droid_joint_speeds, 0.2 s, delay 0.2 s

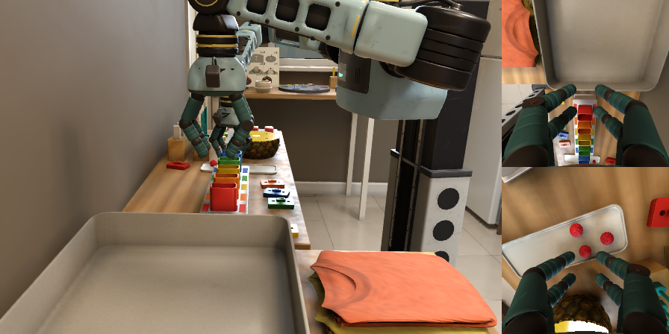R joints 108 51 -125 123 87 -66 101, 386 -182 39, 1 0 -100, 85 -53 0, 28, tips 19 -22 131, 19 23 131, -19 22 131, -19 -23 131. L joints 91 69 -77 98 -88 103 20, 468 362 200, 0 0 -100, 99 -16 0, 25, tips 19 21 131, 19 -21 131, -19 -20 131, -19 21 131. Torso joints 704. Base. Camera 523 1014 367, -15 -94 -29, -99 16 1

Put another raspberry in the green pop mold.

[-0.09, 0.02, 0.08, 0.01, -0.05, -0.04, 0.02, 0.75, 0.000, 0.000, 0.000, 0.000, 0.000, 0.000, 0.000, 0.000, 0.000, 0.000, 0.000, 0.000, 0.00, 0.00, 0.00, 0.01, 0.00, 0.00, 0.00, 0.77, 0.000, 0.000, 0.000, 0.000, 0.000, 0.000, 0.000, 0.000, 0.000, 0.000, 0.000, 0.000, 0.002, 0.000, 0.000, 0.00]
